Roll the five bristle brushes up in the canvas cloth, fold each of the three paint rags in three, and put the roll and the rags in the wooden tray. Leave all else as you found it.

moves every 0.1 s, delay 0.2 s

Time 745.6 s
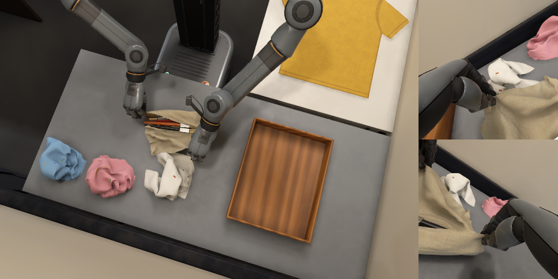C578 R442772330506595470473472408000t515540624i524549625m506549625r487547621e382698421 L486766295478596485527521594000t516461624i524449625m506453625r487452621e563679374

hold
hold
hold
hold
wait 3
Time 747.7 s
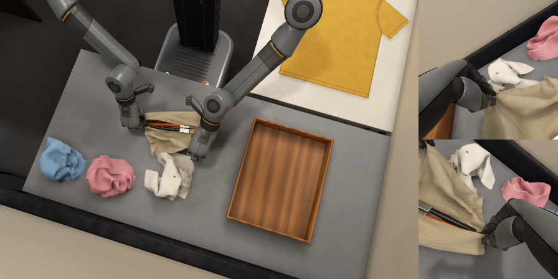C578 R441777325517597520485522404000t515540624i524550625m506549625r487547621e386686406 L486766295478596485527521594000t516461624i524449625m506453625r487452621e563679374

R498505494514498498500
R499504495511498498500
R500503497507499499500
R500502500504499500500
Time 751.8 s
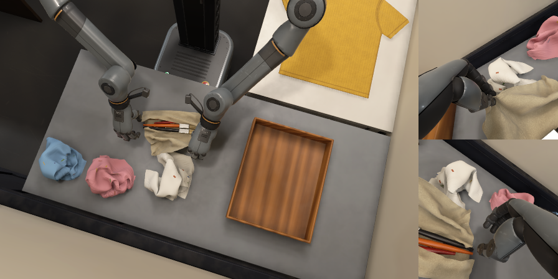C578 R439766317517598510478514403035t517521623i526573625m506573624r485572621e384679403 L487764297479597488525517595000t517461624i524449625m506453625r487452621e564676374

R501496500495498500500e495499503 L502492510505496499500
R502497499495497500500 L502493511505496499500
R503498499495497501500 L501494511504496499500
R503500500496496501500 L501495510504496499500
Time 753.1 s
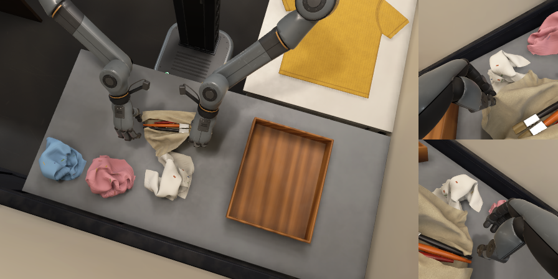C578 R440763316517598498485500401036t517520623i526573625m506573624r485573621e381680406 L488758306483598499515503599000t517461624i524449625m506453625r487452621e566664371

hold
R501500501 L500500501 B501500500
R501500503 L501500503 B503500500
R502500506 L502500506 B505500500
R502500508 L502500508 B508500500
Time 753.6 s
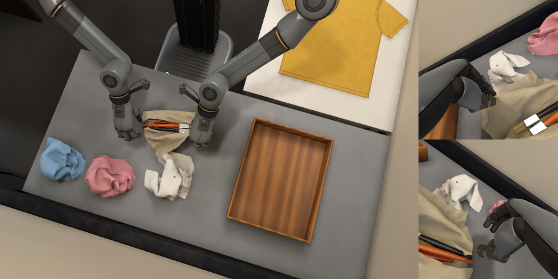C578 R440763316517598498485500401036t517520623i526573625m506573624r485573621e381681406 L488758306483598499515504599000t517461624i524449625m506453625r487452621e566664371

R503500509 L503500509 B511500500
R504500511 L504500511 B513500500
R503501512 L504501512 B513500500
R504501513 L504500513 B514500500
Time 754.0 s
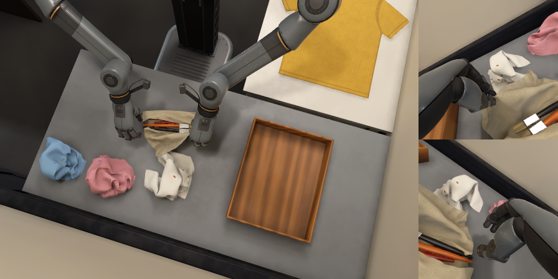C578 R440763316517598497485500401036t517520623i526573625m506573624r485573621e378681404 L488758306483598499515504599000t517461624i524449625m506453625r487452621e567664369

R505500514e495499503 L504500514 B515500500
R504500514 L504500514 B514500500
R503500512 L504500512 B513500500
R504500511 L504500511 B512500500
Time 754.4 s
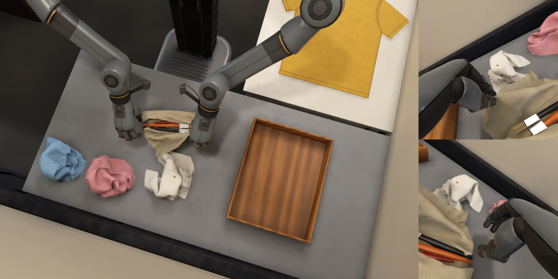C578 R440763316517598497485500401036t517520623i526573625m506573624r485573621e374682400 L488758306483598499515504599000t517461624i524449625m506453625r487452621e569664366

R504500510 L502500510 B510500500
R502500508 L502500508 B508500500
R501499505 L502500506 B505500500
R501499503 B503500500
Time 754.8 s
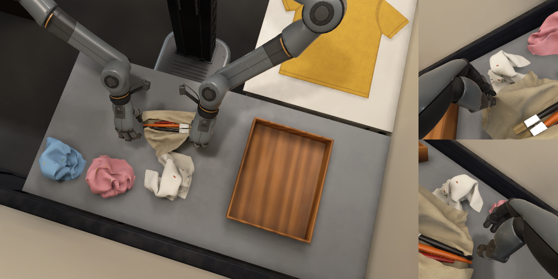C578 R440764316517598498485500401036t517520623i526573625m506573624r485573621e371683397 L488758306483598499515504599000t517461624i524449625m506453625r487452621e570664363

hold
L500499501
hold
hold
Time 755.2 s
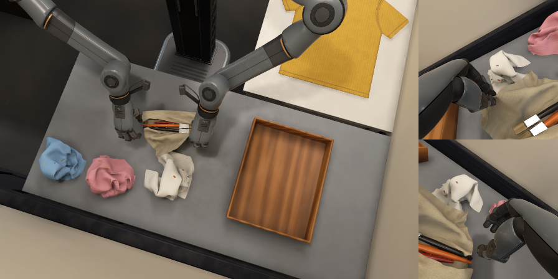C578 R440763316517598498485500401036t517520623i526573625m506573624r485573621e370683396 L488758306483598499515504599000t517461624i524449625m506453625r487452621e570664362

hold
R502501496501502500500
R504503491503504499500
R507504485506505498500
R510505480507507498500
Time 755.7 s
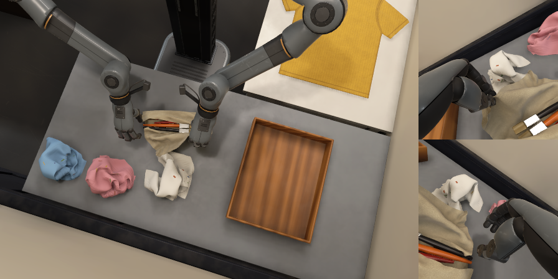C578 R440764315517598498484501401036t517520623i526573625m506573624r485573621e371683396 L488758306483598499515504599000t517461624i524449625m506453625r487452621e570663362

R511506478508509498500
R510507478508509498500
R510507479508508498500
R510507480507508498500
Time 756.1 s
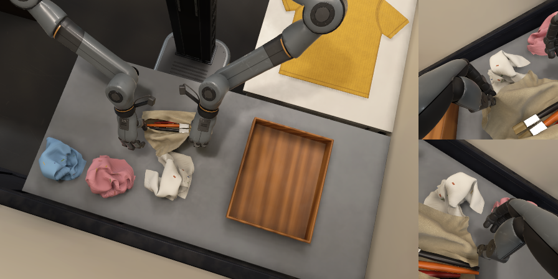C578 R444766308521598507474512404036t517520623i526573625m506573624r485573621e381684389 L488758306483598499515504599000t517461624i524449625m506453625r487452621e570663362

R509508484505506498500
R508509488503504499500
R506509490
R505510492
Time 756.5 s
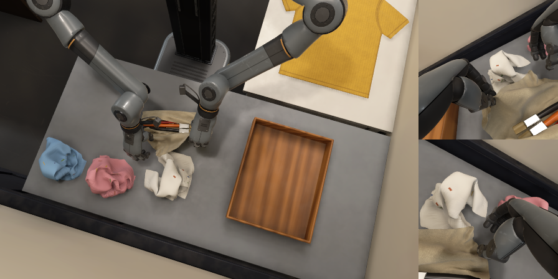C578 R449770300525596515464523410036t517520623i526573625m506573624r485573621e394685383 L488758306483598499515504599000t517461624i524449625m506453625r487452621e570663362

R504511495
R505511496
R504510497
R502508499
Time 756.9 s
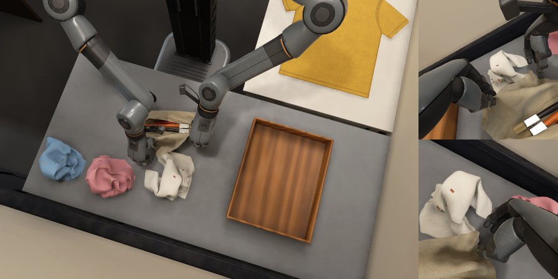C578 R452774296525595516463525410036t517520623i526573625m506573624r485573621e404686382 L488758306483598499515504599000t517461624i524449625m506453625r487452621e570663362

R501508501
R501508501
R501506501
R501504501
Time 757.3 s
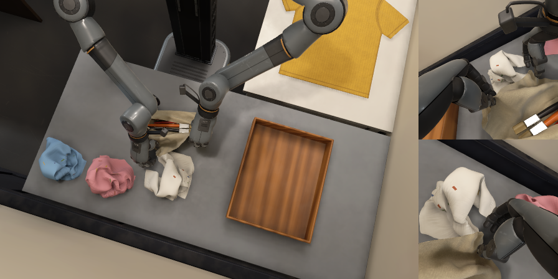C578 R453778295525596515463524410036t517520623i526573625m506573624r485573621e409688383 L488758306483598499515504599000t517461624i524449625m506453625r487452621e570663362

hold
hold
hold
R501500500t500504500i500495500m500496500r500495500
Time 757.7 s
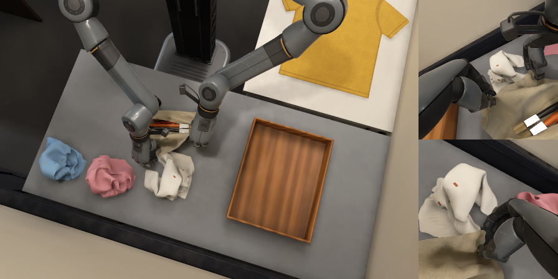C578 R453780295525596515463524410036t517520623i526573625m506573624r485573621e412689384 L488758306483598499515504599000t517461624i524449625m506453625r487452621e570663362

R502500500
R504499499t500504500i500495500m500496500r500495500
R505499498t500503500i500495500m500496500r500495500
R505499499t500503500i500496500m500496500r500495500e507496497
R504500499t500503500i500495500m500496500r500495500e505495496
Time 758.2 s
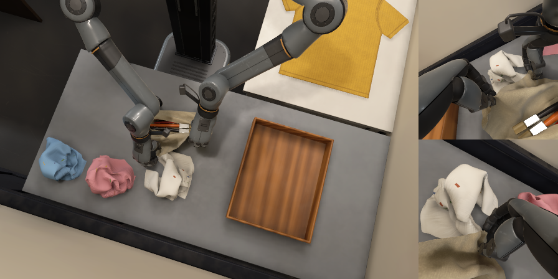C578 R454780295525596515463524410028t517524623i525568625m506569624r486568621e413689383 L488758306483598499515504599000t517461624i524449625m506453625r487452621e570663362

R502500499t500503500i500495500m500496500r500495500e503496497
Rt500503500i500495500m500496500r500495500e501497498
R500499500t500503500i500495500m500496500r500495500
Rt500504500i500495500m500496500r500495500
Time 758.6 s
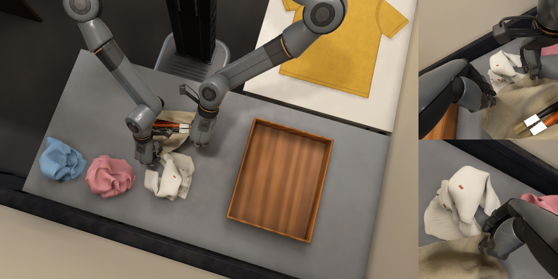C578 R456780295525596515463524410019t517528623i525562625m506564624r486562621e415687382 L488758306483598499515503599000t517461624i524449625m506453625r487452621e570663362

Rt500504500i500495500m500496500r500494500
Rt500504500i500495500m500495500r501494500
Rt500504500i499495500m500495500r501494500
Rt500504500i499494500m500495500r501494500
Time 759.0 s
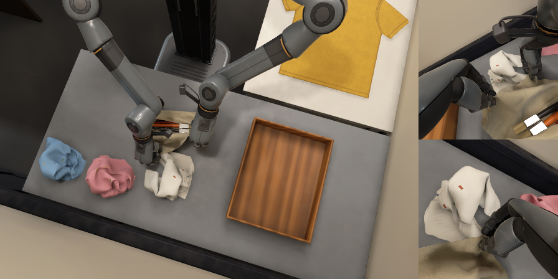C578 R456780295525596515463524410009t517532623i524556625m506559624r487555621e415687382 L488758306483598499515504599000t517461624i524449625m506453625r487452621e570663362

Rt500504500i499494499m500495500
Rt500504500m500495500
Rt500505500m500495500
Rt500506500m500495500
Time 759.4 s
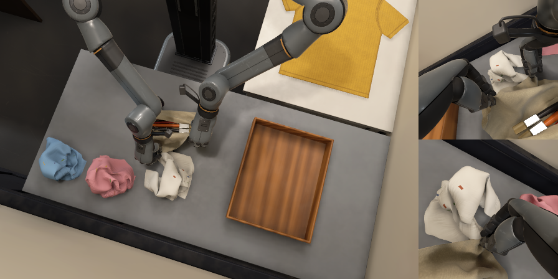C578 R456780295525596515463524410001t517535624i524551625m506554625r487549621e415687382 L488758306483598499515504599000t517461624i524449625m506453625r487452621e570663362

Rt500507500
Rt501507498i500495498m500498499
Rt502518494i499489496m500494497
Rt503528488i499484493m500491495
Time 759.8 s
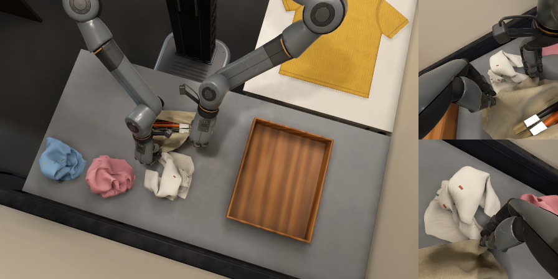C578 R456780295525596515463524410000t516536625i524551625m506550626r487548621e415687382 L488758306483598499515504599000t517461624i524449625m506453625r487452621e570663362

Rt504530487i499482492m500490495
hold
hold
hold
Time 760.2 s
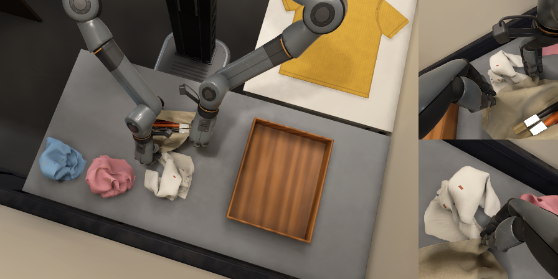C578 R456780295525596515463524410000t516541624i523546624m506549625r487548621e415687382 L488758306483598499515504599000t517461624i524449625m506453625r487452621e570663362

hold
R500499500
R499498501
R498496502
R497495502
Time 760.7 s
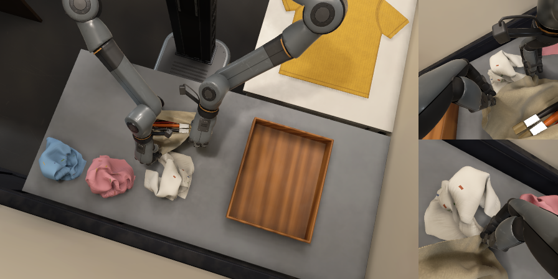C578 R456780295525596515463524410000t515542623i523547624m506550626r487548621e415687382 L488758306483598499515504599000t517461624i524449625m506453625r487452621e570663362

R496494502
R496494502
R497495502
R497495502
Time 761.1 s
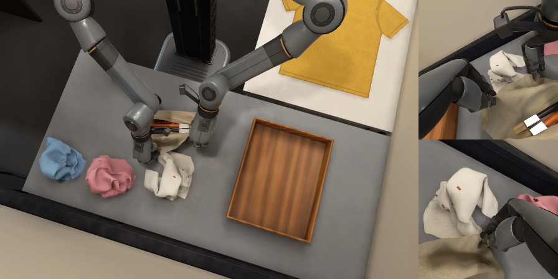C578 R455778296525596515463524410000t515542623i523547624m506550626r487548621e410686382 L488758306483598499515504599000t517461624i524449625m506453625r487452621e570663362

R498496502
R498497501
hold
hold
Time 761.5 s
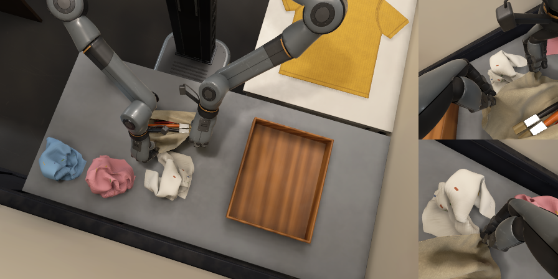C578 R453776296525596515463524410000t515542623i523547624m506550626r487548621e406685381 L488758306483598499515504599000t517461624i524449625m506453625r487452621e570663362

hold
R498498503499499500500
R495495505498498501500
R490492507497496502500
R488490509496495503500
